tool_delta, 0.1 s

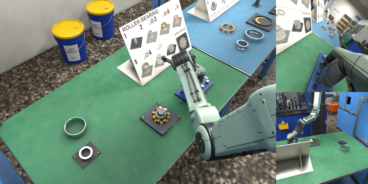R 247 782 730, -1 100 0, 74 0 67, 13, tips 19 34 149, 21 79 150, 8 52 89, -13 48 79. Camera 818, 0 76 66, 100 -1 0

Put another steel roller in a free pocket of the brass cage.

R500500500500500500499t500501500i500498500m500500499r500500500
